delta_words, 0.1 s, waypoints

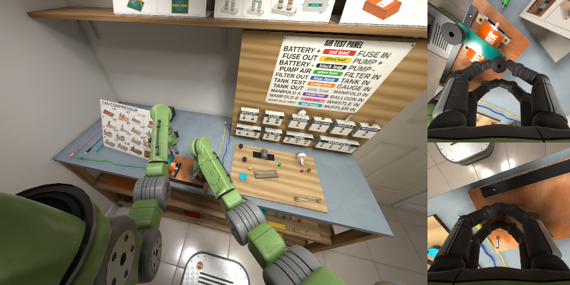R -54 716 393, -1 100 0, -87 -1 49, 0, tips 19 -4 145, 18 5 145, -18 5 145, -18 -4 145. L -218 626 499, 0 100 0, -35 0 93, 19, tips 20 18 146, 18 -17 146, -18 -4 141, -18 6 142. Base. Camera 749, 0 74 67, 100 0 0

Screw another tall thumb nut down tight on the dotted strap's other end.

R right 2 down 12 near 2 tipright 1t500526484i500464474m500466476r500534475 L near 2 cw 11 close 14t499475488i503537479m500522486r500479487 B500501500
